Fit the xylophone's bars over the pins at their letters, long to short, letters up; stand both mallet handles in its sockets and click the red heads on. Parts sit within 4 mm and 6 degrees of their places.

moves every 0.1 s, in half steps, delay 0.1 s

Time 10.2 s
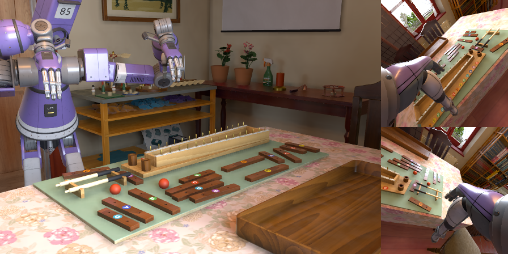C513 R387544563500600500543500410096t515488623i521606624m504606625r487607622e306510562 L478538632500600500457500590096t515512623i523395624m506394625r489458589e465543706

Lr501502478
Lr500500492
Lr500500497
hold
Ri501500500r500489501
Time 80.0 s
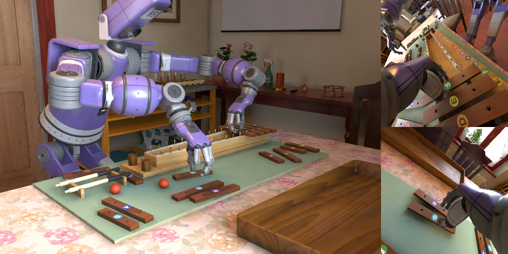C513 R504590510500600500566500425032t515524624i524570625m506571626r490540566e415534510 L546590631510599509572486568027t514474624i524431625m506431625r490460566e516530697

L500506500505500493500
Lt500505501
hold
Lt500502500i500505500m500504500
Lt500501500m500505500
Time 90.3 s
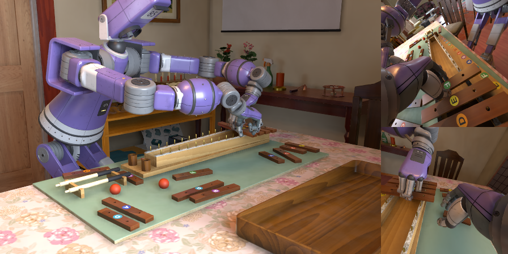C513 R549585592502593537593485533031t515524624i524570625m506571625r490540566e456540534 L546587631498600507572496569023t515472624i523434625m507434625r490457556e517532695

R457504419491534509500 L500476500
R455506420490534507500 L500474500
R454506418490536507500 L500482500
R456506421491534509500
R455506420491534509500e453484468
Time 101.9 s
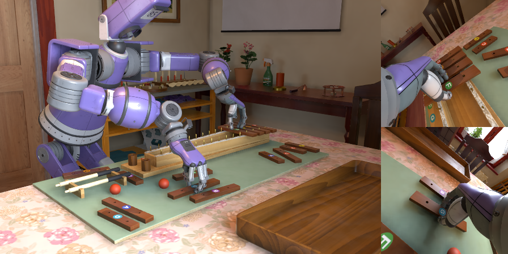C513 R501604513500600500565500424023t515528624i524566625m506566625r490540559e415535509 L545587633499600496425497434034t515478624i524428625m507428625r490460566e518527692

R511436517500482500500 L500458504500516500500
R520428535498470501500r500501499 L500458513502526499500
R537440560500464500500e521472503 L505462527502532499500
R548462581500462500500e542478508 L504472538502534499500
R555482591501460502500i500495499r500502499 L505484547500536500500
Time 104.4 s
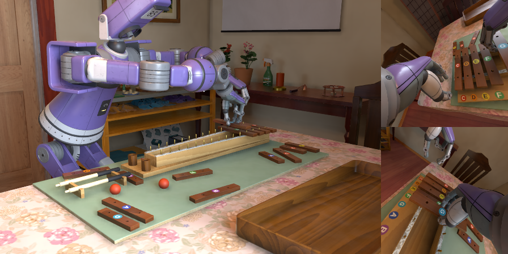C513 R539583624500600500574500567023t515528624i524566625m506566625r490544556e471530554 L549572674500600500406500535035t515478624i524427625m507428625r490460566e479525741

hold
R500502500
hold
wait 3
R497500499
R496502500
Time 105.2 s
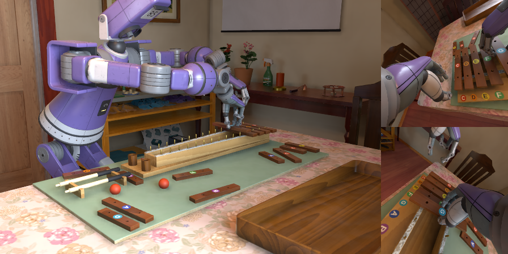C513 R540585625500600500573500568023t515528624i524566625m506566625r490544556e471531554 L549572674500600500406500535035t515478624i524427625m507428625r490460566e479525741

R496506500500502500500
R498508501
R500510500
R500510500
R500510500
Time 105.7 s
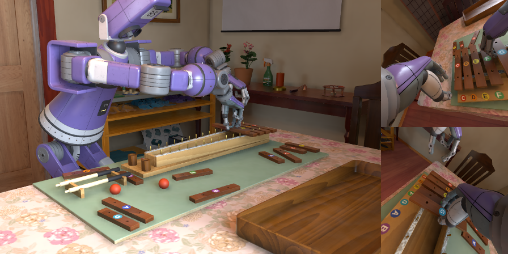C513 R539587625500600500574500568023t515528624i524566625m506566625r490544556e470532554 L549572674500600500406500535035t515478624i524427625m507428625r490460566e479525741

hold
R500502500
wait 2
R500502500t501508498i499496499m500496499
Rt500502500i500499500m500499500
Rt500499500i500501500m500501500
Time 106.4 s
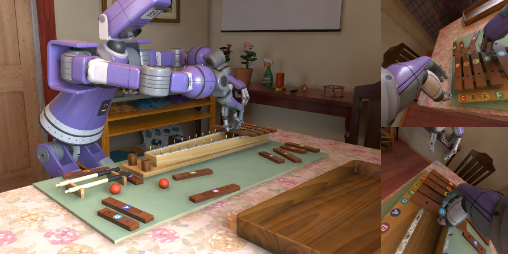C513 R539588625500600500574500568024t515527624i524566625m506566625r490544556e470533554 L549572674500600500406500535035t515478624i524427625m507428625r490460566e479525741

R500500500t500499500i500501500m500501500
Rt500498500i500502500m500502500
Rt500498500i500503500m500503500
Rt500498500r500499502
Rt500498500r500499503
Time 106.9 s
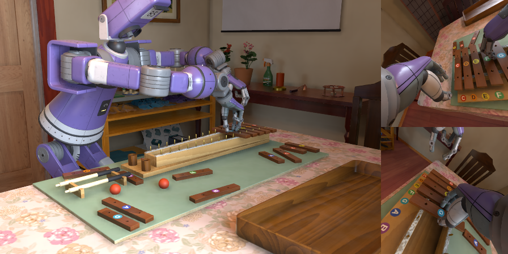C513 R539588625500600500574500568030t515524624i524569625m506569625r490544556e470533554 L549572674500600500406500535035t515478624i524427625m507428625r490460566e479525741

R500498500m500502500
R500482500
R498462496r500499501
R492450484r500498504
R482452464500498500500r500499505
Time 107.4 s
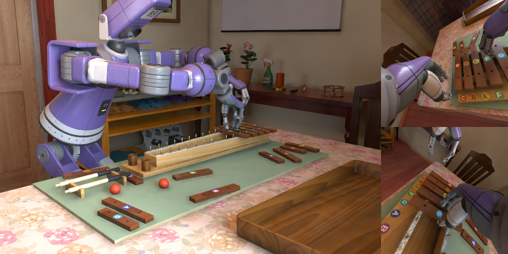C513 R538583624500600500574500568032t515523624i524570625m506571625r490542559e470530552 L549572674500600500406500535035t515478624i524427625m507428625r490460566e479525741

R467474438r500499505e466482437
R456496417500498500500i500501500e451492420
R448510405r500499502e439504414
R448512405501498502500e436508422
R448514405501496502500r500500501e429508426
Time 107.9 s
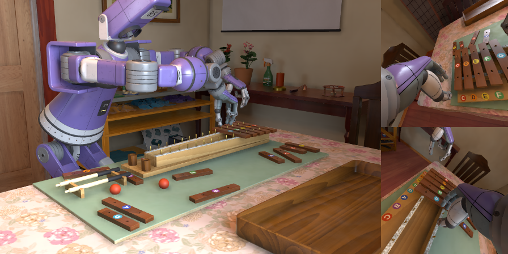C513 R528579604501600500573499569033t515523624i524571625m506571625r490540565e456528532 L549572674500600500406500535035t515478624i524427625m507428625r490460566e479525741

R449514407
R450512404
R449512403498498501500 L500500500
R448512405e420504453
R448512405501498502500e422500461
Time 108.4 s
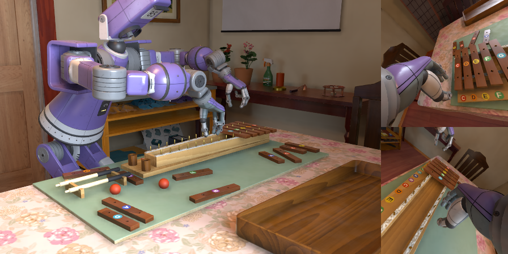C513 R514582579501600500571499570033t515523624i524571625m506571625r490540566e435531516 L549572674500600500406500535035t515478624i524427625m507428625r490460566e479525741

R450512404501498502500
R448514405
R449512407498498501500
R450512404498496501500
R449512403e431498488
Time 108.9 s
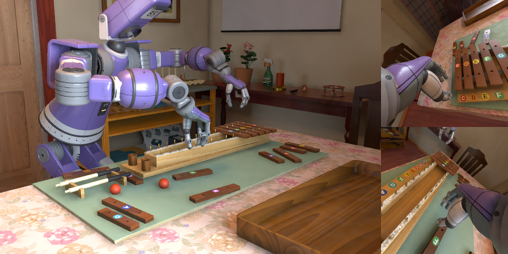C513 R500586553501600500570500572033t515523624i524571625m506571625r490540566e413532509 L549572674500600500406500535035t515478624i524427625m507428625r490460566e479525741

R447514403501498502500e433498491
R449512403e439498495
R450512404498498501500e447498497
R451512406498498501500e457496499
R449512407501498502500
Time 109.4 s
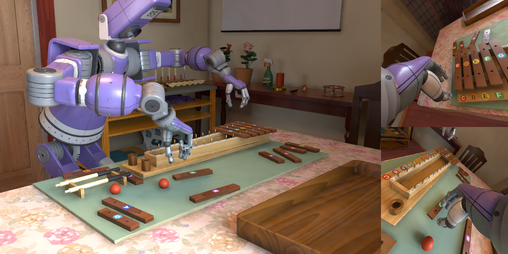C513 R486589527501600500568500573033t515523624i524571625m506571625r490540566e397532508 L549572674500600500406500535035t515478624i524427625m507428625r490460566e479525741

R447512403501498502500
R447512403498496501500
R451512406
R450514404
R447514403500498500500
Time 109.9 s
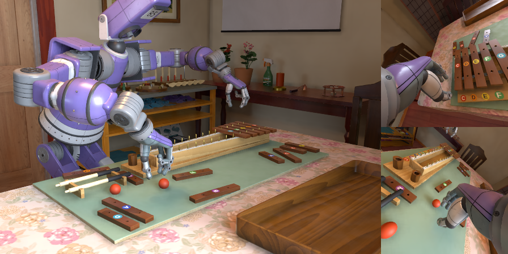C513 R472592500500600500567500574033t515523624i524571625m506571625r490540566e391533508 L549572674500600500406500535035t515478624i524427625m507428625r490460566e479525741

R450512409e514500497
R454514413498498501500
R463516427
R478526457
R490530480
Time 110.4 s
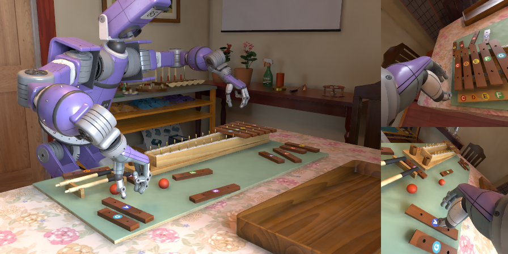C513 R460596478501600500566499575033t515523624i524571625m506571625r490540566e397535508 L549572674500600500406500535035t515478624i524427625m507428625r490460566e479525741

R497520495
R499508498
hold
hold
hold
R500510500501498502500
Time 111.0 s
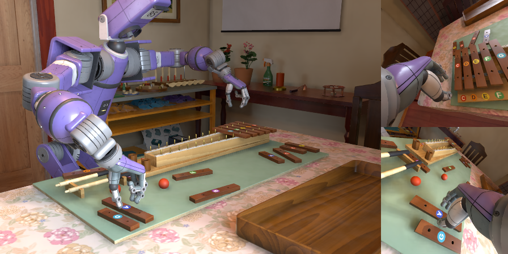C513 R459600477500600500566500575033t515523624i524571625m506571625r490540566e398536508 L549572674500600500406500535035t515478624i524427625m507428625r490460566e479525741

R502518499
R502520499
R500516500t500503500i500498500m500497500
R500510500t500505500i500496500m500495500
Rt500505500i500496500m500495500
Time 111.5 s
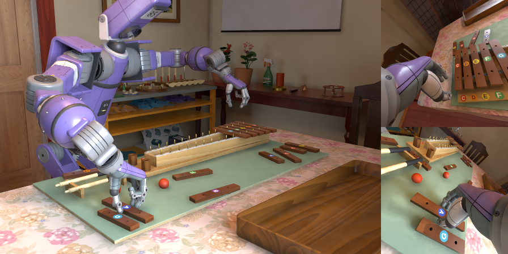C513 R459604477500600500565500576030t515524624i524570625m506570625r490540566e400538508 L549572674500600500406500535035t515478624i524427625m507428625r490460566e479525741

Rt500505500i500495500m500495500
Rt500499500i500495500m500499500
Rt500502499i499500500m500499499
Rt500508498i499499499m500497498r500500499
R500498500t501513497i499497499m500495498r500500497
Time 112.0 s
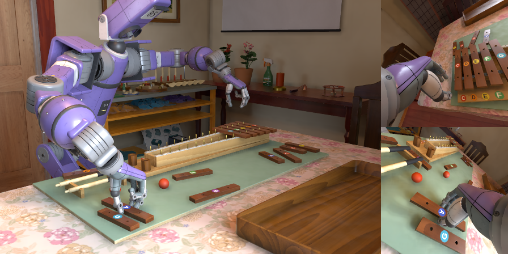C513 R459604477500600500565500576025t515527624i524567625m506567625r490540566e400538508 L549572674500600500406500535035t515478624i524427625m507428625r490460566e479525741

R500480500t501513497i499495499m500494498
R502458504t501511497r500500497
R513436516r500500497
R523426533
R542442557500502500500r500500497e478476500
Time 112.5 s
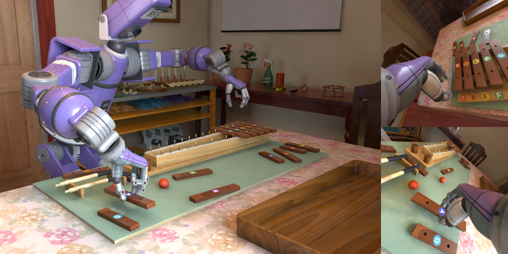C513 R462592481500600500565500576023t515528624i523567625m507567625r490540561e396533508 L549572674500600500406500535035t515478624i524427625m507428625r490460566e479525741

R556466577e488482499
R564484587502502499500r500501497e504494498
R566492592502502499500e511500499
R568494591e518498500
R565494588502502499500r500501499
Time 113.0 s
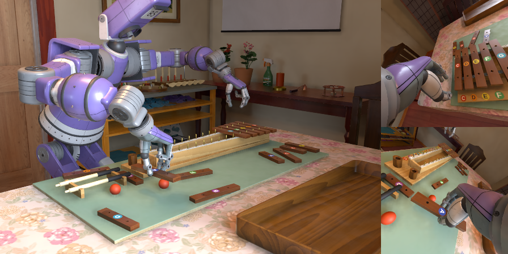C513 R479587503499600500567501575023t515528624i523567625m507567625r490541557e397531508 L549572674500600500406500535035t515478624i524427625m507428625r490460566e479525741

R565492590502502499500
R564494591500502500500
R562494592500502500500r500501499
R561492595502502499500e549496504
R557492592501502497500
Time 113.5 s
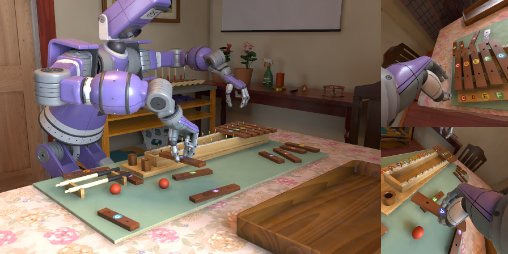C513 R496585529499600500568500573023t515528624i523567625m507567625r490543556e409531508 L549572674500600500406500535035t515478624i524427625m507428625r490460566e479525741

R556494597499502498500
R551494597500502500500
R551494602502502499500e564494517
R548494599502504499500e566490520
R546492600e566494525
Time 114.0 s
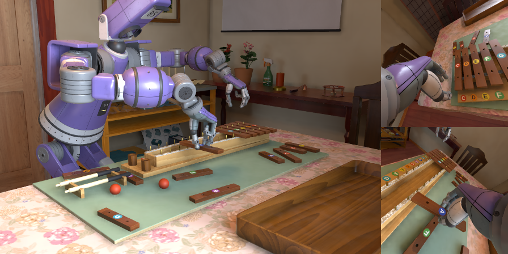C513 R510583555499600500570500572023t515528624i523567625m507567625r490543556e426530512 L549572674500600500406500535035t515478624i524427625m507428625r490460566e479525741

R542494602500502500500e568492529
R541494605t500510497i500494498
R538494602500502500500
R537492605
R534492604499502498500e568488551
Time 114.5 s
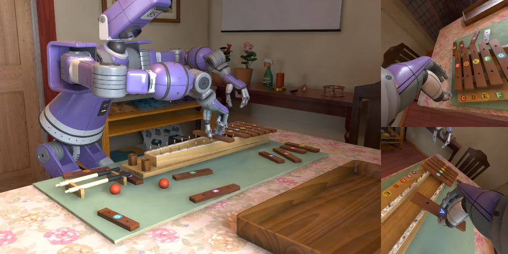C513 R521582584499600500571501571023t515528624i524566625m507566625r490543556e445529523 L549572674500600500406500535035t515478624i524427625m507428625r490460566e479526741

R536492607501502497500e570486559
R536494607502502499500e565490563
R534494604500502500500
R531496594500502500500
R526502579
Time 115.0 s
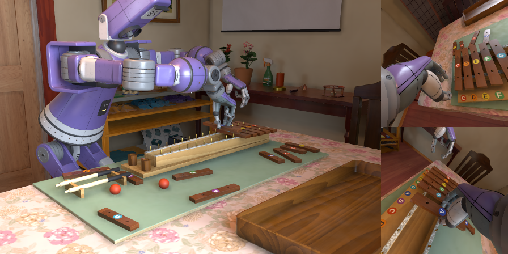C513 R530580612499600500572501569023t515528624i524566625m507566625r490543556e463526540 L549572674500600500406500535035t515478624i524427625m507428625r490460566e479525741

R515518548501502497500
R508528521
R503520505
R501508502500500500500
hold
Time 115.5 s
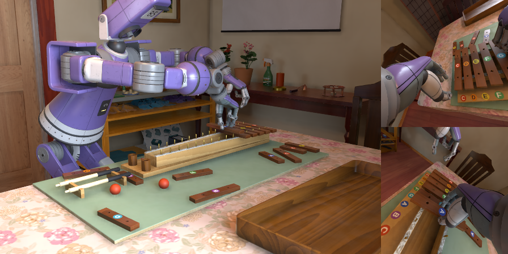C513 R533584619500600500573500569023t515528624i524566625m507566625r490543556e466529546 L549572674500600500406500535035t515478624i524427625m507428625r490460566e479525741

hold
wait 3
R497500499
R496504497500502500500
R497506499
R498508501e500496500
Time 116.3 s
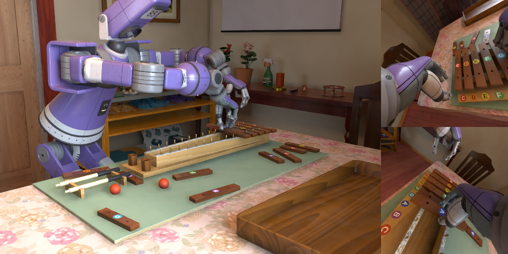C513 R532585618500600500573500568023t515528624i524566625m507566625r490543556e466529546 L549572674500600500406500535035t515478624i524427625m507428625r490460566e479525741

R498510501
R500512500
R500512500t502511498i499496499m499494499
hold
hold
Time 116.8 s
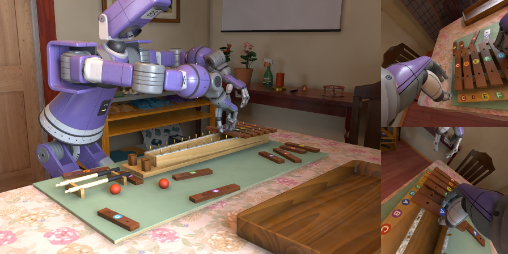C513 R532588619500600500573500568023t515528624i524566625m506566626r490543556e466530546 L549572674500600500406500535035t515478624i524427625m507428625r490460566e479525741

hold
R500500500t501510498m500495498
R500502500t500504499i500498500m500498499
Rt500499500i500501500m500501500
Rt500499500i500501500
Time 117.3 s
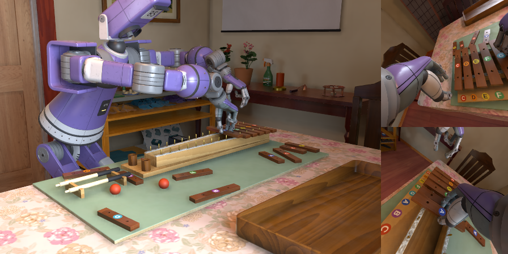C513 R532588619500600500573500568025t515527624i524567625m506567626r490543556e466530546 L549572674500600500406500535035t515478624i524427625m507428625r490460566e479525741

Rt500499500i500502500m500502500
Rt500498500i500502500m500502500
Rt500497500i500503500m500503500
Ri500502500
R500498500m500502500
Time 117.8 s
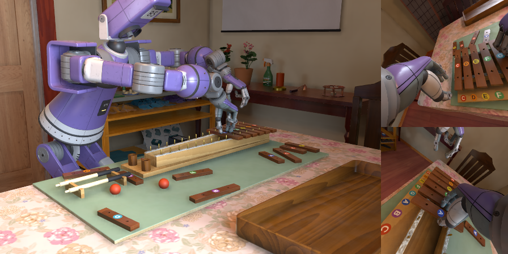C513 R532588619500600500573500568031t515523624i524570625m506569626r490543556e466530546 L549572674500600500406500535035t515478624i524427625m507428625r490460566e479525741

R500482500500502500500t500498500i500503500m500505500r500498504
R500464496500504500500t500498500m500503500r500497506
R498452483500514500500i500501500r500498508
R494456465500524500500
R492474439500530500500r500500504e473474460
